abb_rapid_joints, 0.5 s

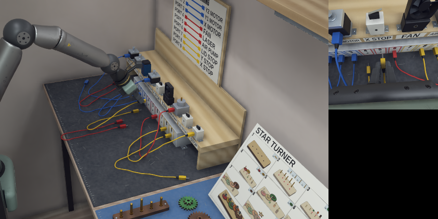R joints 68 28 -9 97 -5 21 15, 186 -636 101, 5 -57 -82, -100 -8 0, 11. Torso joints 434. Camera -1267 -195 1025, 79 -30 -54, -33 -94 4
MoveAbsJ [68.4,28.1,-8.8,97.3,-5.2,20.7,14.5], vmax, fine, tool0;
g_MoveTo 10.7;
Set_torso [434.4];

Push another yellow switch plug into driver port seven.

MoveAbsJ [78.1,28.4,-3.9,98.7,-2.1,18.3,6.0], vmax, fine, tool0;
g_MoveTo 0.0;
